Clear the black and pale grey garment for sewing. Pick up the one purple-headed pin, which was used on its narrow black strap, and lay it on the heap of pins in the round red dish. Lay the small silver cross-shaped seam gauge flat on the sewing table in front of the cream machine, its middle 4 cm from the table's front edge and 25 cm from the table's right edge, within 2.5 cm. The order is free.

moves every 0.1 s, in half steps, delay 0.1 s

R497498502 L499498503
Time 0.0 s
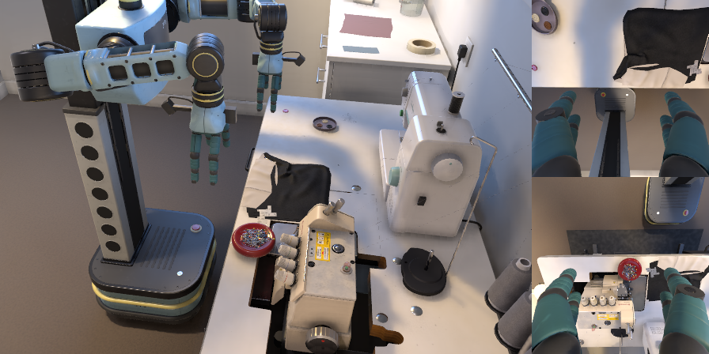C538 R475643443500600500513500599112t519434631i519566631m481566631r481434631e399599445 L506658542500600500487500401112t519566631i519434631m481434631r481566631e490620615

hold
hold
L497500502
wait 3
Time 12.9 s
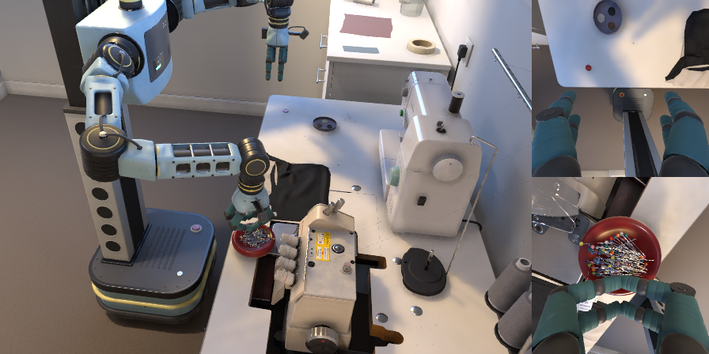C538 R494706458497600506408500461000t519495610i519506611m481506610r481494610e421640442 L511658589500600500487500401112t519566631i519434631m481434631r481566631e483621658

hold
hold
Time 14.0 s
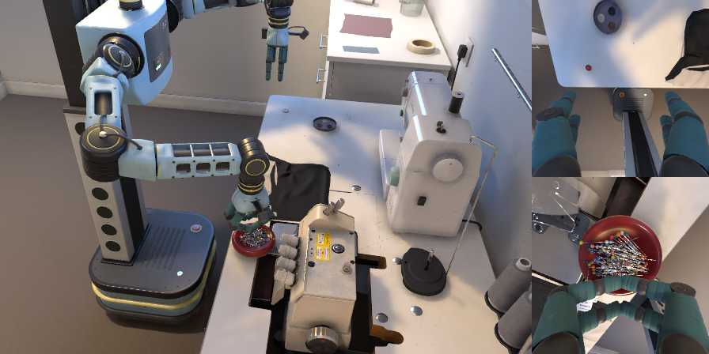C538 R494706458497600506408500461000t519495610i519506611m481506610r481494610e421640442 L511658589500600500487500401112t519566631i519434631m481434631r481566631e483621658

Rt500496500i500504500m500503500r500497500
Rt500494500i500506500m500505499r500495499
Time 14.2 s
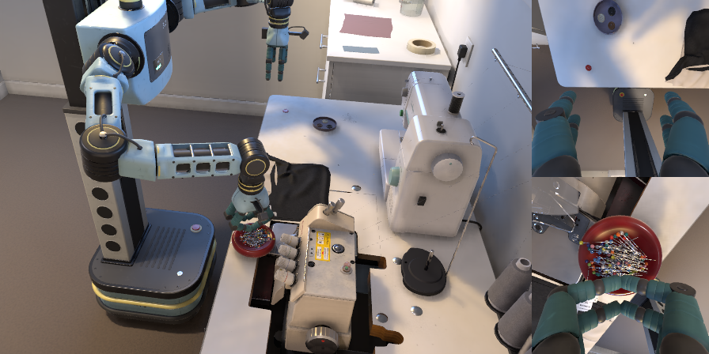C538 R494706458497600506408500461000t519495610i519507611m481507611r481493611e421640442 L511658589500600500487500401112t519566631i519434631m481434631r481566631e483621658

Rt500493500i500506499m500505499r500495499
Rt500496499i500503499m500504499
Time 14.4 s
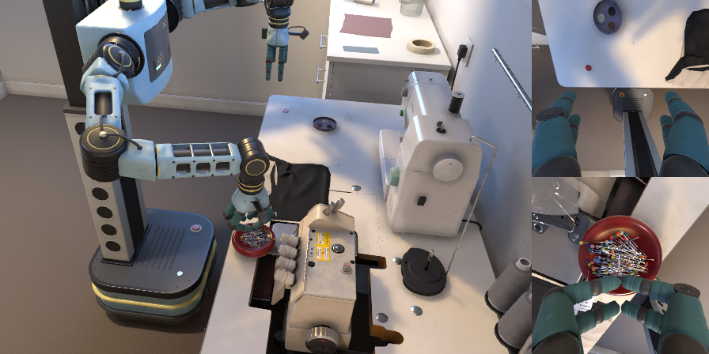C538 R494706458497600506408500461005t519490610i519511610m481510610r481490610e421640442 L511658589500600500487500401112t519566631i519434631m481434631r481566631e483621658

Rm500502499
R498496501t500495499i500504499m500505499r500495499
R498486501t500493500i500506499m500507499r500493499
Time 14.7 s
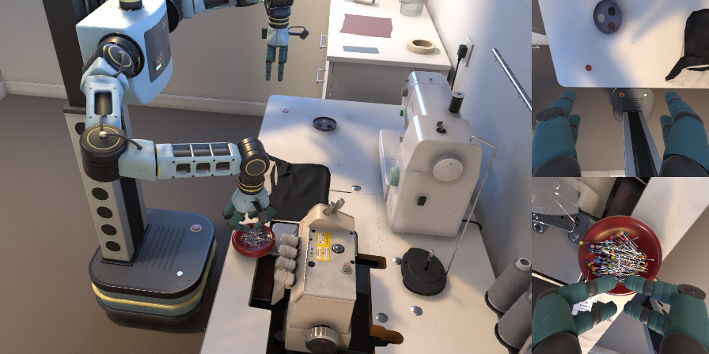C538 R494706458497600506408500461008t519488609i519512610m481512610r481488610e421640442 L511658589500600500487500401112t519566631i519434631m481434631r481566631e483621658

R500474504500502500500m500506500
R506466517503508501500
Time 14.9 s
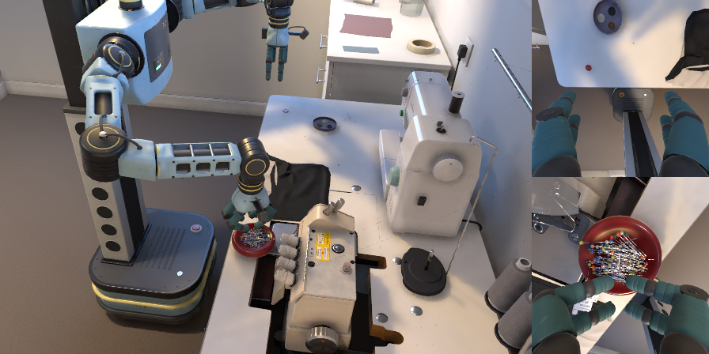C538 R494705458497600506408500461015t519484609i519515609m481515609r481485609e421640442 L511658589500600500487500401112t519566631i519434631m481434631r481566631e483621658

R511466533504514500500i500502500r500499500
R518476554508524502500
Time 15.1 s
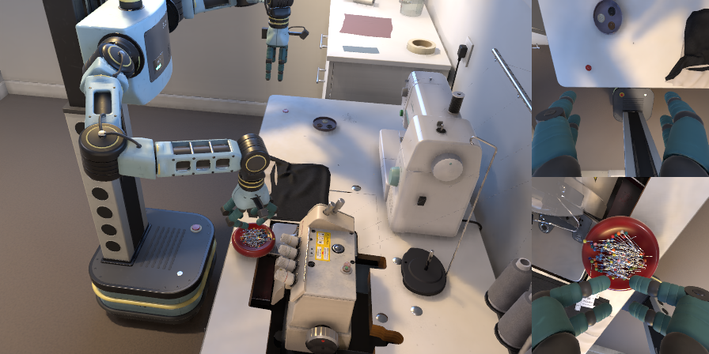C538 R495702460497600507407500463020t519481609i519518609m481518609r481481609e421640442 L511658589500600500487500401112t519566631i519434631m481434631r481566631e483621658

R523490570511532503500
R527510577511538503500
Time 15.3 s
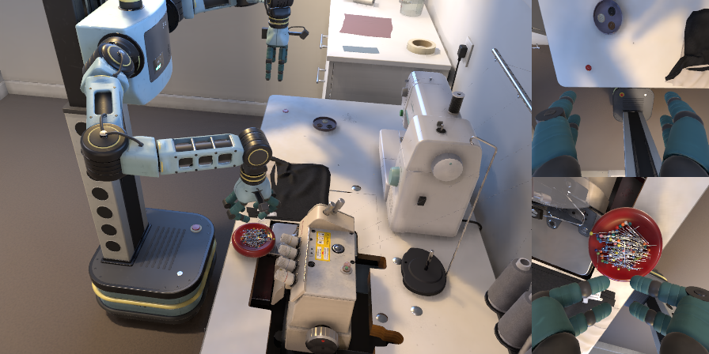C538 R496700463498600508405501468021t519481609i519518609m481518609r481481609e422640443 L511658589500600500487500401112t519566631i519434631m481434631r481566631e483621658

R525524573511536503500
R518528557510530501500
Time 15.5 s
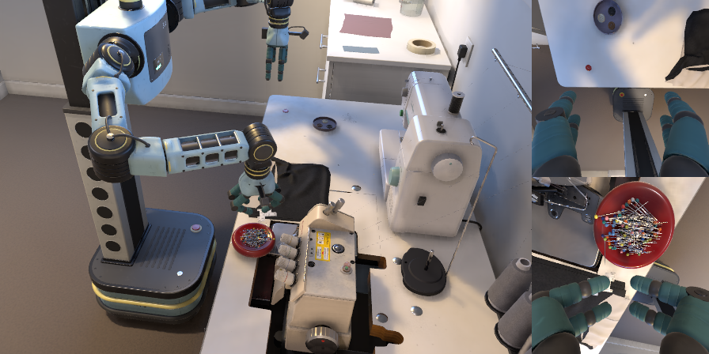C538 R498700469498599512402500479021t519481609i519519609m481518609r481482609e425642444 L511658589500600500487500401112t519566631i519434631m481434631r481566631e483621658

R511524538507520500500
R505514520504512500500
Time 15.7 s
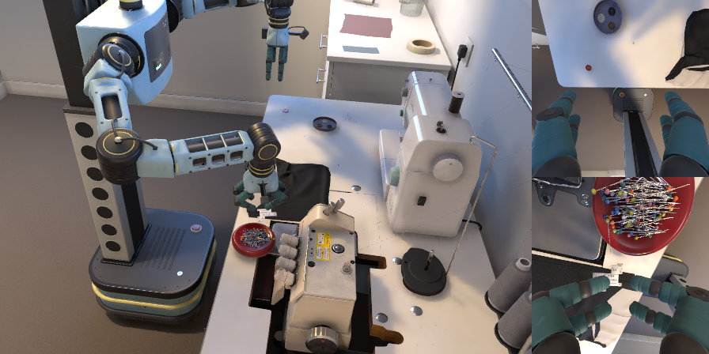C538 R501703475498599515401500488021t519481609i519519609m481518609r481482609e428645445 L511659589500600500487500401112t519566631i519434631m481434631r481566631e483621658

hold
hold
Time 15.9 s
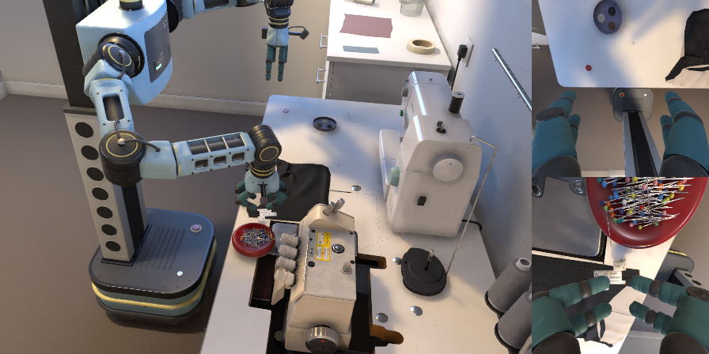C538 R501704477499599517400500493021t519481609i519519609m481518609r481482609e428646446 L511658589500600500487500401112t519566631i519434631m481434631r481566631e483621658

hold
R498508501
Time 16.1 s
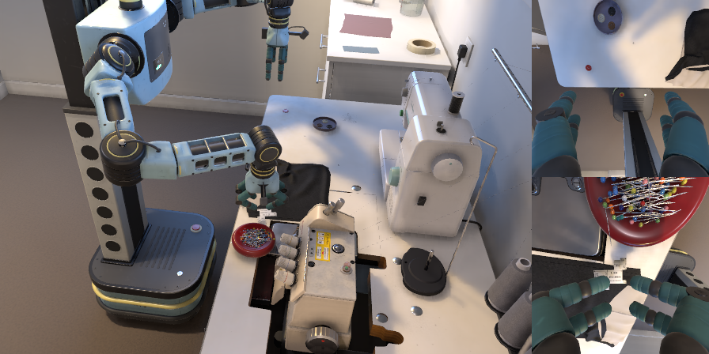C538 R501705477499598517400500494021t519481609i519519609m481518609r481482609e429646446 L511658589500600500487500401112t519566631i519434631m481434631r481566631e483621658

R499516503
R500528504
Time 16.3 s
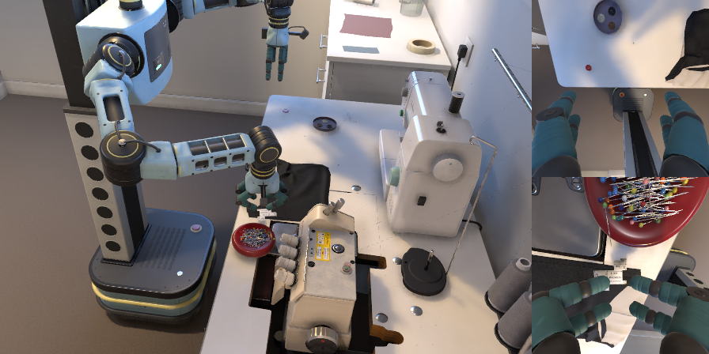C538 R501705477499598517400500494021t519481609i519519609m481518609r481482609e429646446 L511658589500600500487500401112t519566631i519434631m481434631r481566631e483621658

R500534504
R499534505
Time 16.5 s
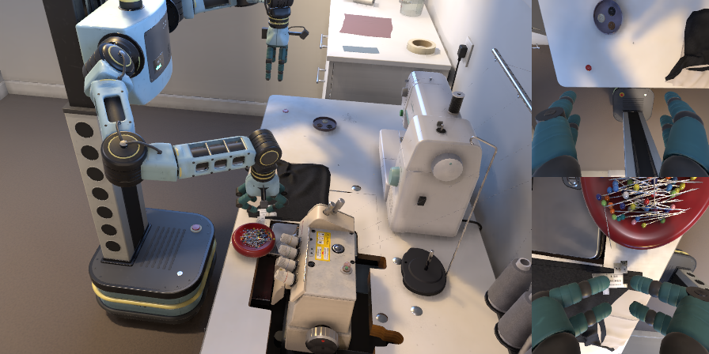C538 R502708478499598517400500494021t519481609i519519609m481518609r481482609e429647446 L511658589500600500487500401112t519566631i519434631m481434631r481566631e483621658

R498528504
R498522501
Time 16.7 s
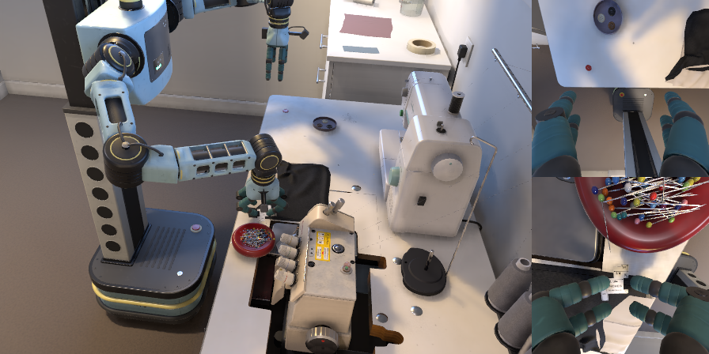C538 R502711478499598517400500494021t519481609i519519609m481518609r481482609e429648447 L511658589500600500487500401112t519566631i519434631m481434631r481566631e483621658

R498516501
R498510501
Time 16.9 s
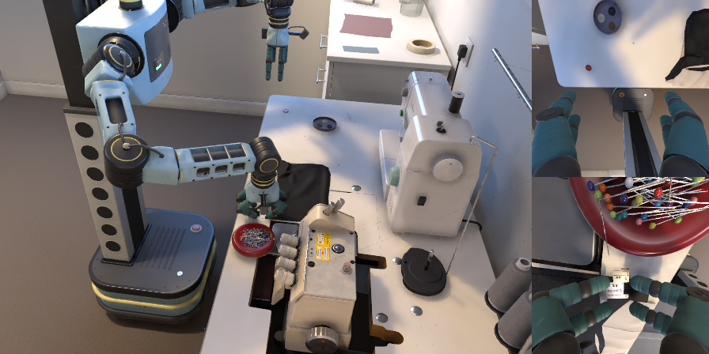C538 R502713478499598517400500494021t519481609i519519609m481518609r481482609e429649447 L511658589500600500487500401112t519566631i519434631m481434631r481566631e483621658

hold
hold
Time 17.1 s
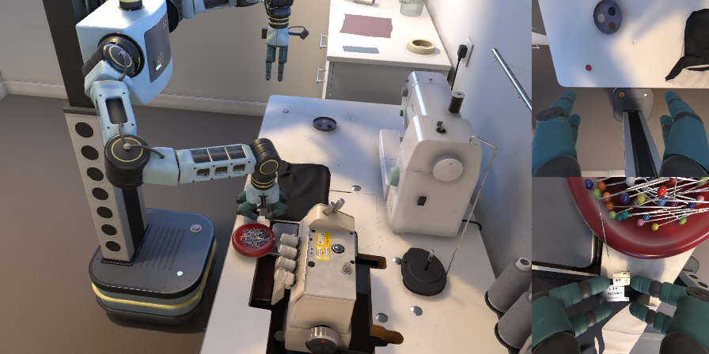C538 R502714478499598517400500494021t519481609i519519609m481518609r481482609e429649447 L511658589500600500487500401112t519566631i519434631m481434631r481566631e483621658

hold
Rt500505500i500495500m500495500r500505500
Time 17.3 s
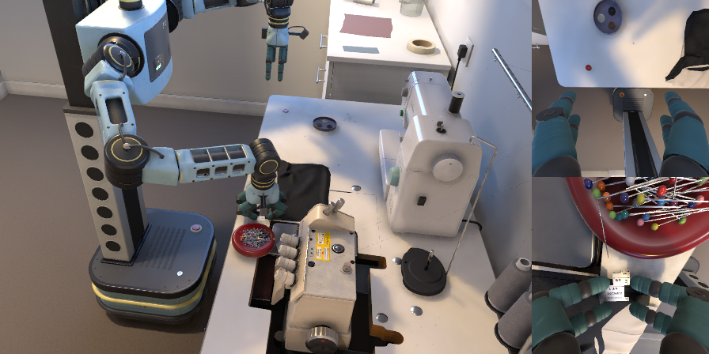C538 R502714478499599517400500494021t519481609i519518609m481518609r481482609e429649447 L511658589500600500487500401112t519566631i519434631m481434631r481566631e483621658

hold
Rt500505500r500505500
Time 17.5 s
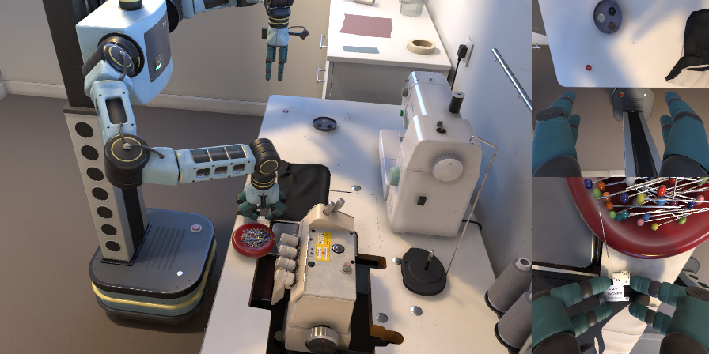C538 R502714478499599517400500494014t519485609i519515608m481515609r481485609e429649447 L511659589500600500487500401112t519566631i519434631m481434631r481566631e483621658

Rt500504501i500496501m500495500r500505501
Rt500504501i500496501m500495500
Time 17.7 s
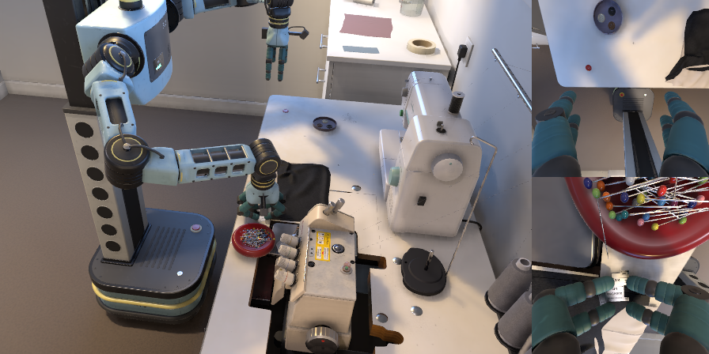C538 R502714478499599517400500494011t519487608i519514608m481514609r481486609e429649447 L511659589500600500487500401112t519566631i519434631m481434631r481566631e483621658

Rt500501500i500499500m500498499r500501499
Rt500502499i500496498m500496498r500503498
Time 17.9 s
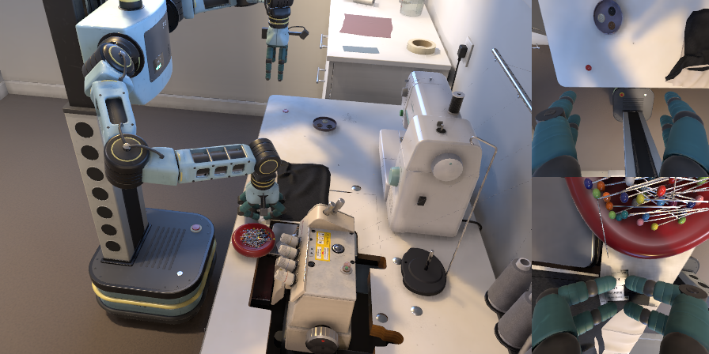C538 R502714478499599517400500494009t519488609i519513609m481511609r481489610e429649447 L511658589500600500487500401112t519566631i519434631m481434631r481566631e483621658

Rt500503498r500503498
hold
hold
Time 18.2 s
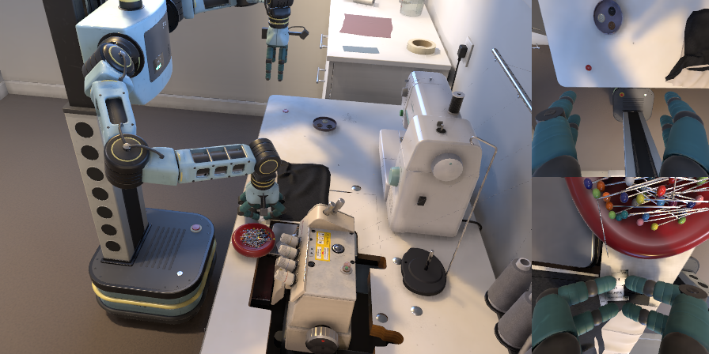C538 R502714478499599517400500494009t519488609i519513609m481509608r481490608e429649447 L511658589500600500487500401112t519566631i519434631m481434631r481566631e483621658

hold
R498494501
R498488501
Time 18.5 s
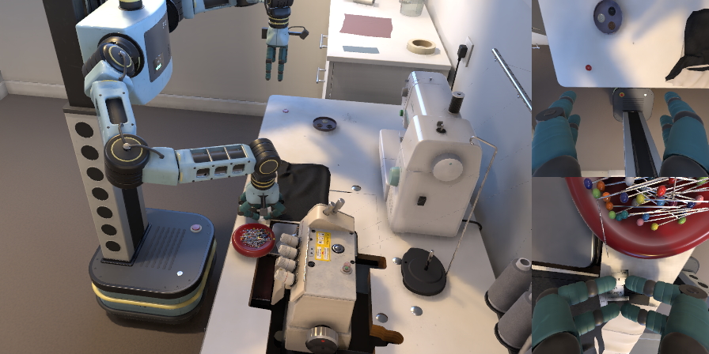C538 R502714478499599517400500494009t519488609i519513609m481508607r481492608e429649447 L511658589500600500487500401112t519566631i519434631m481434631r481566631e483621658

R498480501
R497476502t500502499m500501500
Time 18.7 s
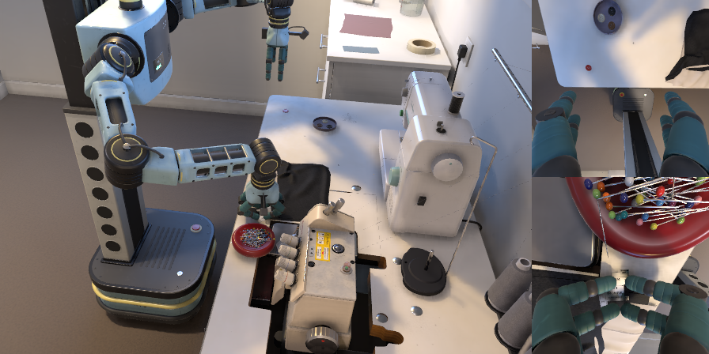C538 R502713478499599517400500494009t519488609i519513609m481508607r481492608e429649447 L511659589500600500487500401112t519566631i519434631m481434631r481566631e483621658

R492468502
R488464503
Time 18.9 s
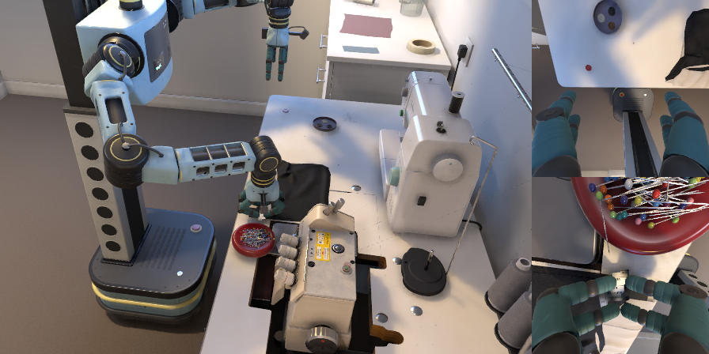C538 R502711478499598517400500494009t519488609i519513610m481508607r481492608e429648447 L511658589500600500487500401112t519566631i519434631m481434631r481566631e483621658

R486460504
R488462503
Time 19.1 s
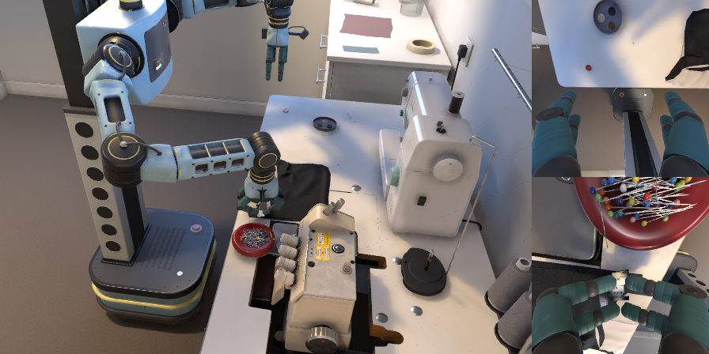C538 R501709478499599517400500494009t519488609i519513610m481509607r481492608e428647446 L511658589500600500487500401112t519566631i519434631m481434631r481566631e483621658

R490474503
R494486501
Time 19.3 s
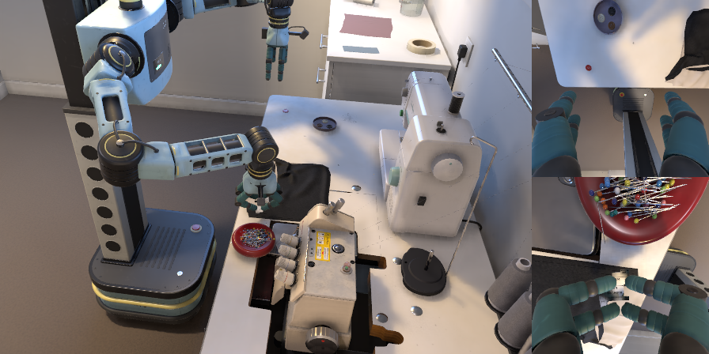C538 R500705478499599517400500494009t519488609i519513610m481509608r481492608e427646446 L511658589500600500487500401112t519566631i519434631m481434631r481566631e483621658

hold
hold
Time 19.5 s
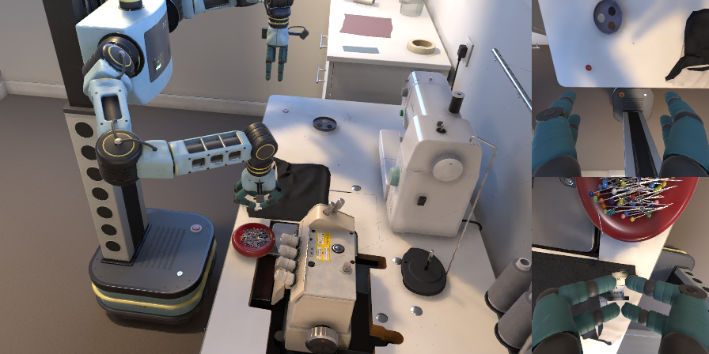C538 R499704478499598517400500494009t519488609i519513610m481509608r481492608e427645445 L511658589500600500487500401112t519566631i519434631m481434631r481566631e483621658

hold
R494496494
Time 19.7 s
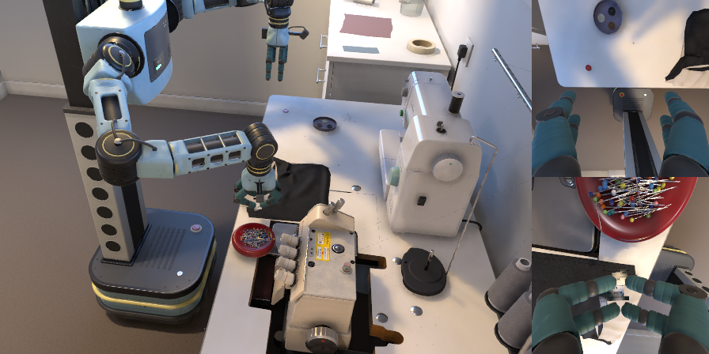C538 R499704478499598517400500494009t519488609i519513610m481509608r481492608e427645445 L511658589500600500487500401112t519566631i519434631m481434631r481566631e483621658

R488492484
R480486463497502499500
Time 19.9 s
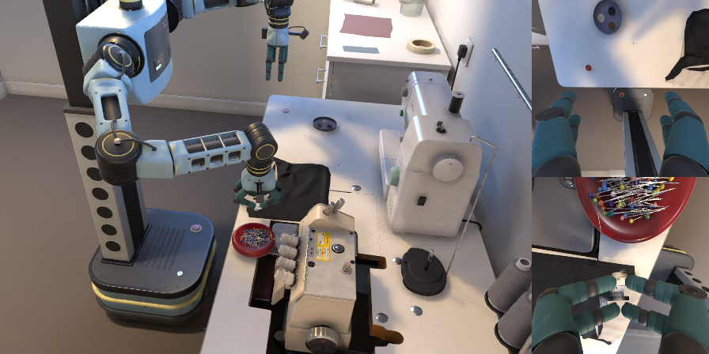C538 R499703478499598517400500494009t519488609i519513610m481509608r481492608e427645445 L511659589500600500487500401112t519566631i519434631m481434631r481566631e483621658

R473482444
R469482416496500500500
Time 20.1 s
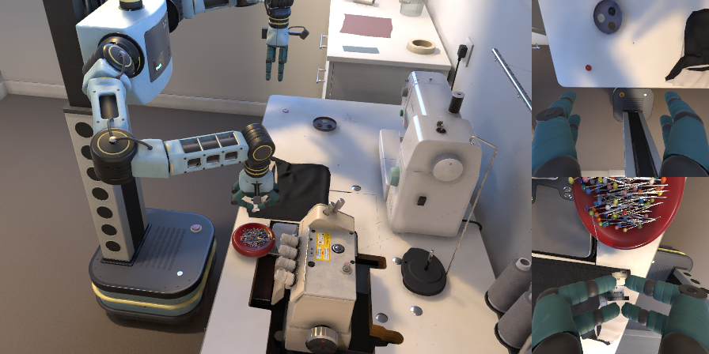C538 R497702474499599517400500494009t519488609i519513610m481509608r481492608e425644444 L511659589500600500487500401112t519566631i519434631m481434631r481566631e483621658

R468486396496500500500
R471490382496500500500
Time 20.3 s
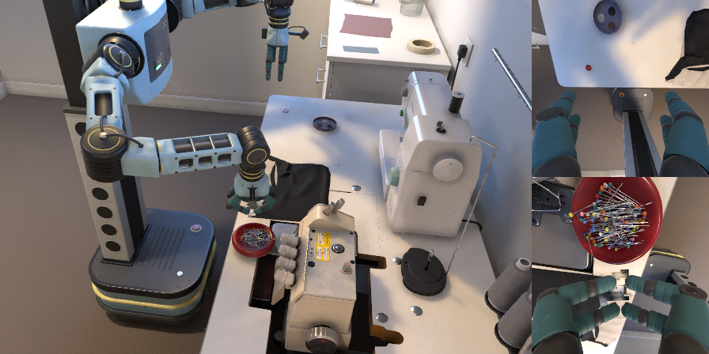C538 R495701467499599516400500494009t519488609i519513610m481509608r481492608e421641443 L511658589500600500487500401112t519566631i519434631m481434631r481566631e483621658

R476494374496500500500
R480500372493500500500
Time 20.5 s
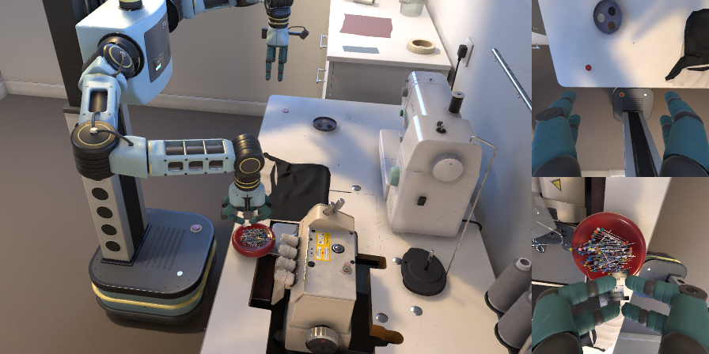C538 R492700457499599515400500494009t519488609i519513610m481509608r481492608e417638441 L511658589500600500487500401112t519566631i519434631m481434631r481566631e483621658

R478504373
R475514373493500500500
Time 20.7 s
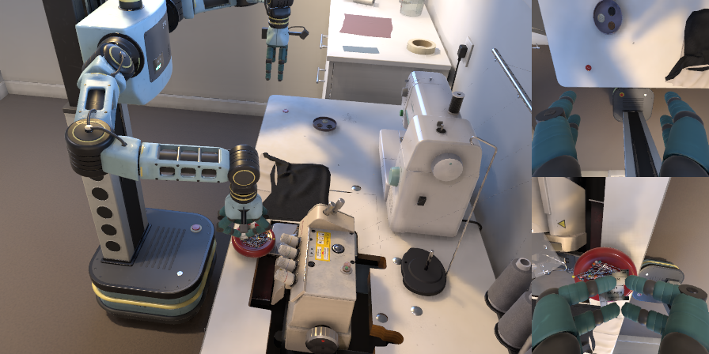C538 R491700445499599513400500494009t519488609i519513610m481509608r481492608e415636441 L511658589500600500487500401112t519566631i519434631m481434631r481566631e483621658

R474524375493500500500
R475534384493500500500
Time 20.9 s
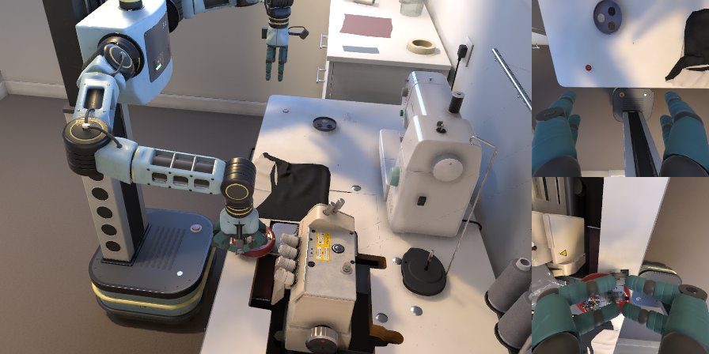C538 R489702434499599512400500494009t519488609i519513610m481509608r481492608e414635440 L511658589500600500487500401112t519566631i519434631m481434631r481566631e483621658

R476538398493500500500m500499500
R479536419t500503498
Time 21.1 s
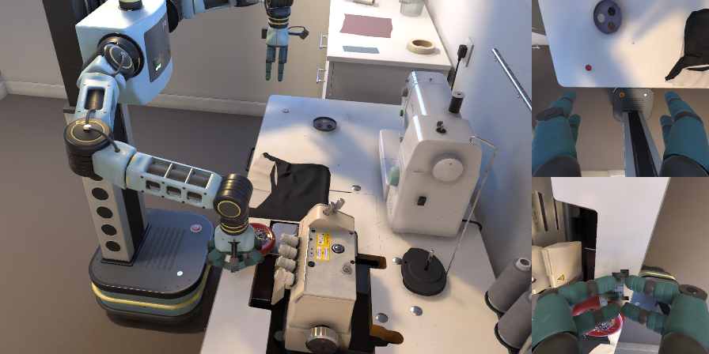C538 R486706422500599511400500494009t519488609i519513610m481509607r481492608e415637441 L511658589500600500487500401112t519566631i519434631m481434631r481566631e483621658

R483530440493500500500
R488524461
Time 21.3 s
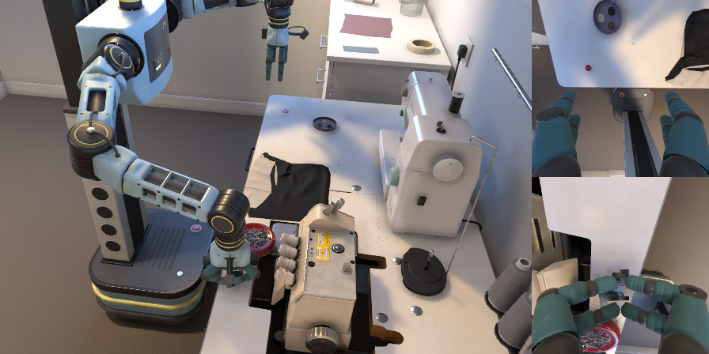C538 R485708417500600510400500494009t519488609i519513610m481508607r481492608e416637441 L511658589500600500487500401112t519566631i519434631m481434631r481566631e483621658

R492518475
R495518484
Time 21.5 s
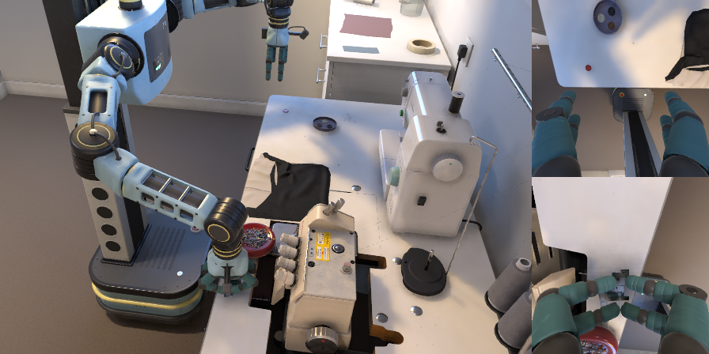C538 R484710413500600508400500494009t519488609i519513610m481508607r481492608e417638441 L511658589500600500487500401112t519566631i519434631m481434631r481566631e483621658

R497518490t500502499i500496498m500501500
R498518497
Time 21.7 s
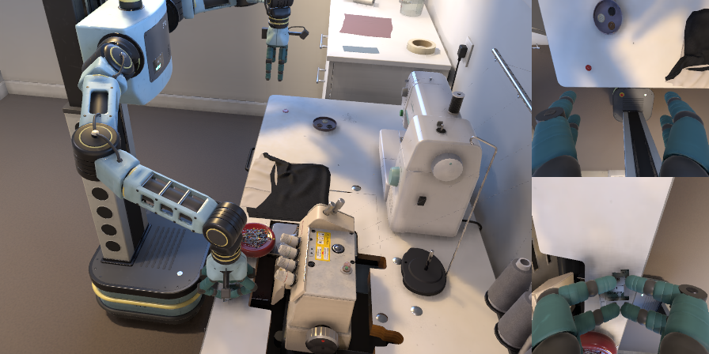C538 R484712412500600508400500494009t519488609i519513610m481508607r481492608e417639441 L511658589500600500487500401112t519566631i519434631m481434631r481566631e483621658

R497516499
R498510501
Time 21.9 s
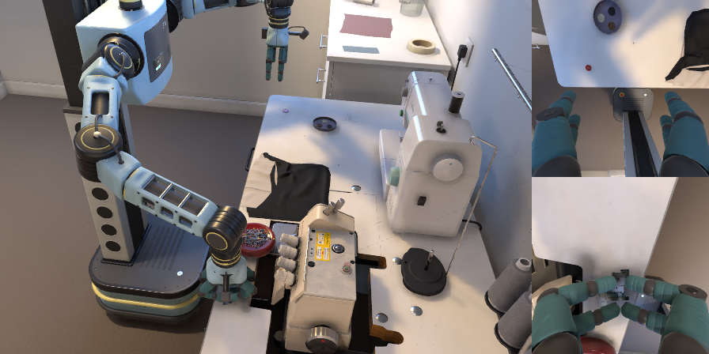C538 R484713411500600508400500494009t519488609i519513610m481509607r481492608e418640442 L511658589500600500487500401112t519566631i519434631m481434631r481566631e483621658

hold
hold
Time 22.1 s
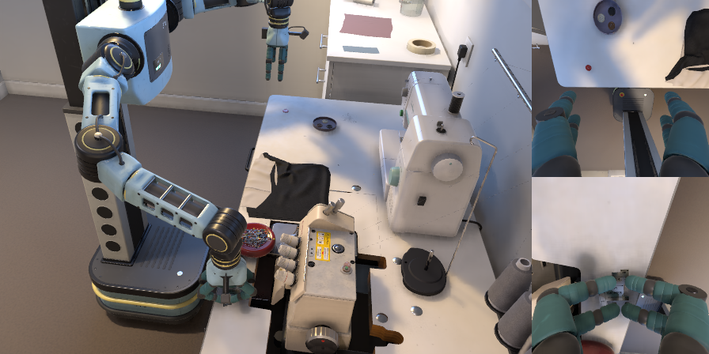C538 R484714411500600508400500494009t519488609i519513609m481509608r481492608e418640442 L511658589500600500487500401112t519566631i519434631m481434631r481566631e483621658

hold
Ri500497499
Rt500501500i500499500
Rt500499500i500501500m500501500r500499500
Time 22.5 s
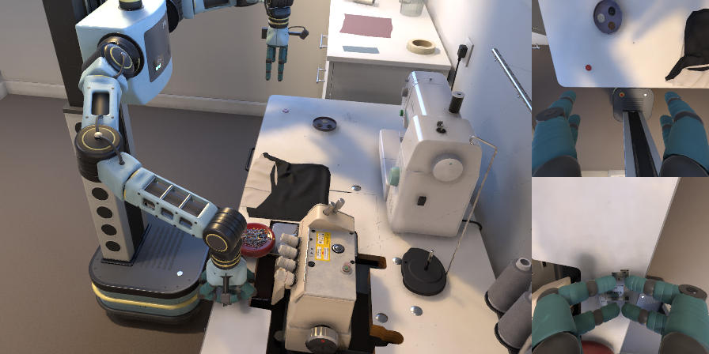C538 R484714411500600507400500494009t519488609i519513609m481509608r481492608e418641442 L511658589500600500487500401112t519566631i519434631m481434631r481566631e483621658

Rt500496500i500504500m500504500r500496500
Rt500494500i500506500m500506500r500494500
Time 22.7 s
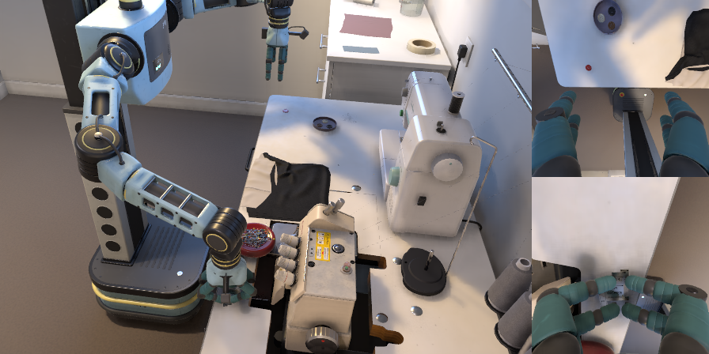C538 R484714411500600507400500494010t519487609i519513609m481510608r481491608e418641442 L511658589500600500487500401112t519566631i519434631m481434631r481566631e483621658

R498500504t500492500i500509500m500508501r500491501
Rt500493500i500508500m500507501
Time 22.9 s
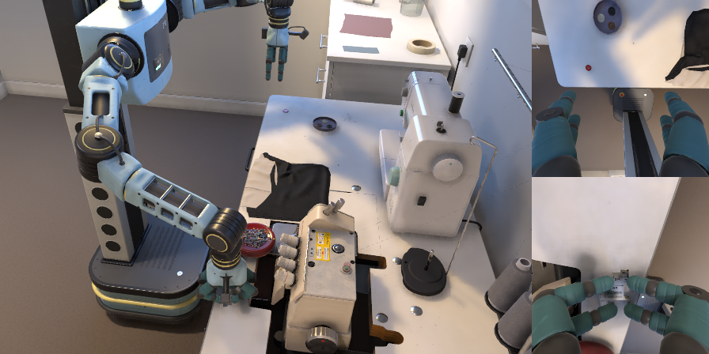C538 R484714411500600507400500494016t519484609i519516609m481513608r481488608e418641442 L511658589500600500487500401112t519566631i519434631m481434631r481566631e483621658

Rt500494500i500507500r500495501
R498498501
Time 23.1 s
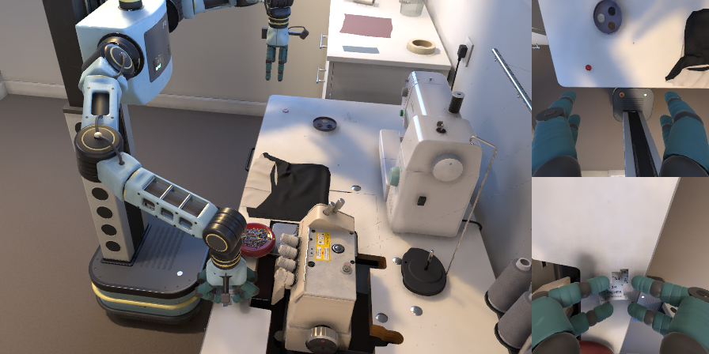C538 R484714411500600507400500494024t519480609i519521608m481517608r481483608e418641442 L511658589500600500487500401112t519566631i519434631m481434631r481566631e483621658

R498486501
R498472501i500500501m500499500r500501500
